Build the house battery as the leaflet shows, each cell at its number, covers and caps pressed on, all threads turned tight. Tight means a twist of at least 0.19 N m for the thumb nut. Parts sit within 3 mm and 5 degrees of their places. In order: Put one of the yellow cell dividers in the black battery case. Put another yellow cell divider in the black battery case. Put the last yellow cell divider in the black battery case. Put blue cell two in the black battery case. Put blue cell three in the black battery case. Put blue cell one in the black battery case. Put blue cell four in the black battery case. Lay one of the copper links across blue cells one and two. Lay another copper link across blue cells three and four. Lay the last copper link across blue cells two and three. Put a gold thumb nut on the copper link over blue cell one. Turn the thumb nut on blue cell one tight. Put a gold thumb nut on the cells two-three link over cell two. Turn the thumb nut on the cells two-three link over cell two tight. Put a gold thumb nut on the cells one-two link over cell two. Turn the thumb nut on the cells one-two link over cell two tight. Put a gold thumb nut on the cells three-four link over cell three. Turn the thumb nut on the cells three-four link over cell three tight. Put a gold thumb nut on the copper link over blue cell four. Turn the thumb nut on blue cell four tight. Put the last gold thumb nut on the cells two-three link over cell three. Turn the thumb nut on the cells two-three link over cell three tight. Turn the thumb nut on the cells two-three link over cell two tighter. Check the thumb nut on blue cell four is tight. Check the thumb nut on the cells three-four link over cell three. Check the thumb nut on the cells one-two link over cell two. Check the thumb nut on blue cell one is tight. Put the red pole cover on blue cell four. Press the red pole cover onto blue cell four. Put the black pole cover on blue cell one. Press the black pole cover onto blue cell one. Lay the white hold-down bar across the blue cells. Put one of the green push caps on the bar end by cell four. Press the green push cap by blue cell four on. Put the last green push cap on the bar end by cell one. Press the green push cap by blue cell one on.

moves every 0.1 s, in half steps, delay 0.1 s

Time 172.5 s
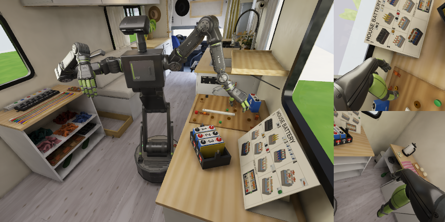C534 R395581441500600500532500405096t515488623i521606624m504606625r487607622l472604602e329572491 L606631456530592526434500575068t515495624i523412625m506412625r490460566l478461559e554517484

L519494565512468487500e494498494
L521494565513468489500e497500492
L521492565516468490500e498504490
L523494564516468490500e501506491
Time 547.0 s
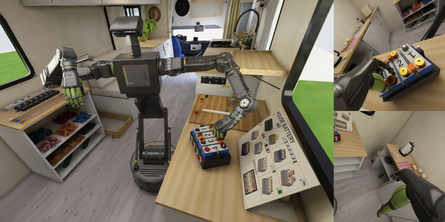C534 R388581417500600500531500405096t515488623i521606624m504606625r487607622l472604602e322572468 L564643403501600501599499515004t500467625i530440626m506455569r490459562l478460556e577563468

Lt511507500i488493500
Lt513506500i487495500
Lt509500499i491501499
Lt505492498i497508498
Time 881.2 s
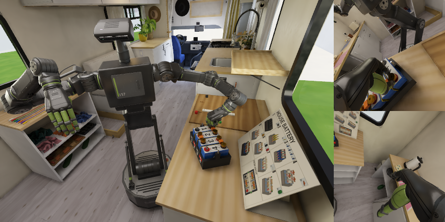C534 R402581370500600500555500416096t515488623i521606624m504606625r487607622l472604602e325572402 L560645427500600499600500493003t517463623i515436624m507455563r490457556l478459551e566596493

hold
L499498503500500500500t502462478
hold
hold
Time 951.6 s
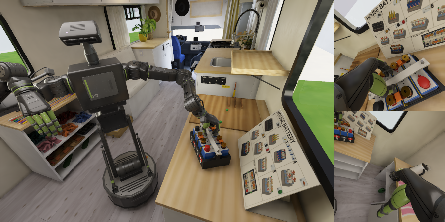C534 R383581367500600500574500433096t515488623i521606624m504606625r487607622l472604602e300572378 L551640407499600498401498484029t515475624i524431626m506431625r490460566l479460558e522586481

L498448501
L498464501
hold
L499496503l501501501
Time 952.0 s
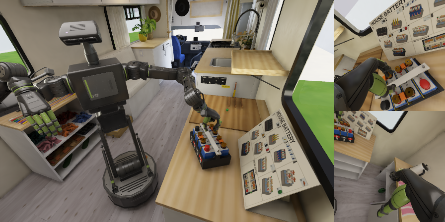C534 R383581367500600500574500433096t515488623i521606624m504606625r487607622l472604602e300572378 L551632407499600498401498484030t515475624i524431626m506431625r490460566l478461559e522584481

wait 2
Lt500504501i499495501m500504498
Lt500515502i497483502m499516487
Lt500527501i496471500m499523470
Lt500531498i493471497m500519459
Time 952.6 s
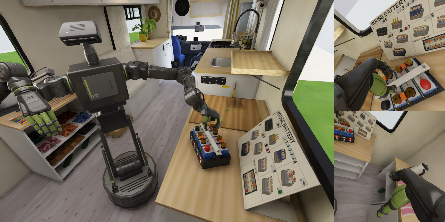C534 R383581367500600500574500433096t515488623i521606624m504606625r487607622l472604602e300572378 L551632407499600498401498484039t515484626i523419628m505442617r490460566l479461560e522584481

Lt500523497i494481496m501508468
Lm501500482
Lm501501492
L498498501i499499500m500501495
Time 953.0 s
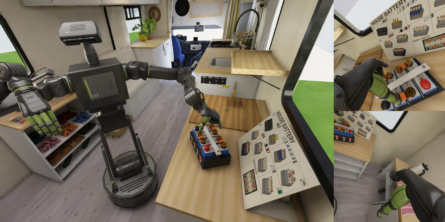C534 R383581367500600500574500433096t515488623i521606624m504606625r487607622l472604602e300572378 L551632407499600498401498484071t515511623i516395624m506455578r490460566l479461560e522584481

L498494501t500490501i499505501
L498472501t500484501i499512501m500500499
L501448504t500485501i500512501
L513442523t500488500i500509499e505474513
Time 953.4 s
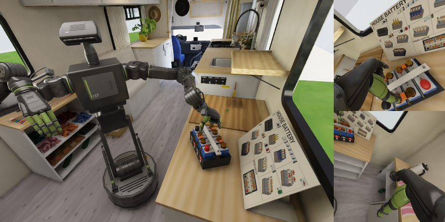C534 R383581367500600500574500433096t515488623i521606624m504606625r487607622l472604602e300572378 L551628407499600498401498484054t515500624i515405626m506456574r490460566l479461560e522582481

L523454547503498501500t500487500i500509499
L535492566t500486500i500511500
L542530574500498500500t500488500i500513500
L545548577t500491500i500512500
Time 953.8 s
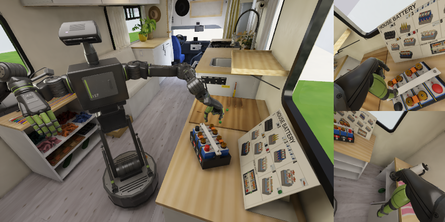C534 R383581367500600500574500433096t515488623i521606624m504606625r487607622l472604602e300572378 L556622415498600499401498483036t515486624i515415625m506456574r490460566l479461560e523579489

L545550577501498497500t500501500i500502500
L543550578t501493499i501508499m500500498r500499498l500500499
L543550578502498499500t500501500i500501500m500501500r500499500l500499500
L543550578t501492499i501509499m500500499r500499499l500500499
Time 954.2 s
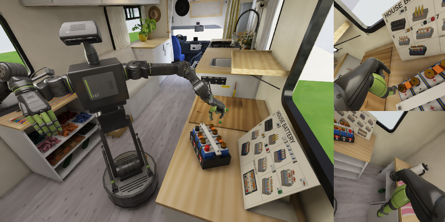C534 R383581367500600500574500433096t515488623i521606624m504606625r487607622l472604602e300572378 L567635434499600500402499482021t515478624i516427625m506456573r490460565l479461559e522579506

L543548578499498498500t499500500i499501500m500500501r500500501l500500501
L543548578499496498500t500493499i500506499m500500499r500500499l500500499
L542548576t499502500i499498500m500500501r500500501l500500501
L545550577502498499500t500494499i500505499m500500499r500500499l500500499
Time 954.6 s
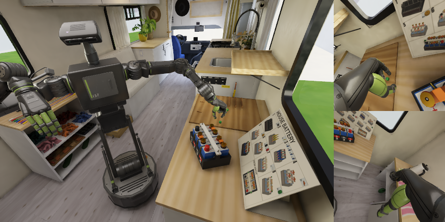C534 R383581367500600500574500433096t515488623i521606624m504606625r487607622l472604602e300572378 L577646451500600500402500480015t515474624i515432624m506457573r490460565l479461559e519577515

L544548575t500504501i500498501m500500501r500500501l500500501
L537540565501498497500t500503501i500498501
L527530552
L513514529
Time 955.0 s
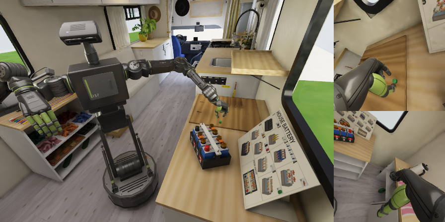C534 R383581367500600500574500433096t515488623i521606624m504606625r487607622l472604602e300572378 L586656467500600502402500479018t515476624i515430625m506457574r490460566l478461560e518577518

L502502510
hold
L498496501
L498500501
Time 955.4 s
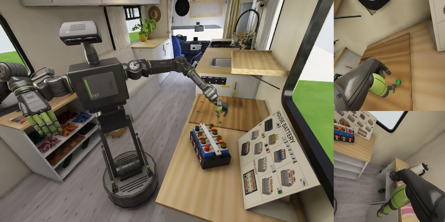C534 R383581367500600500574500433096t515488623i521606624m504606625r487607622l472604602e300572378 L588658469500600502402501479019t515477625i515429625m506457574r490460566l478461560e518577518

L496526501
L497550503498498501500
L496552501
L496538501
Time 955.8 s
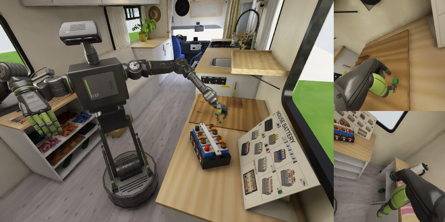C534 R383581367500600500574500433096t515488623i521606624m504606625r487607622l472604602e300572378 L587667469500600501402500478019t515477625i515429625m506457574r490460566l478461560e519580515

L498522501
L498508501
hold
L498498501
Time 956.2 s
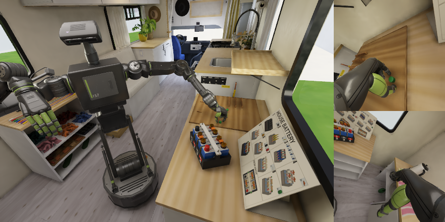C534 R383581367500600500574500433096t515488623i521606624m504606625r487607622l472604602e300572378 L587670469500600501402500478019t515477625i515429625m506457574r490460566l478461560e519582514

L498498501
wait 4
L496496499
hold
hold
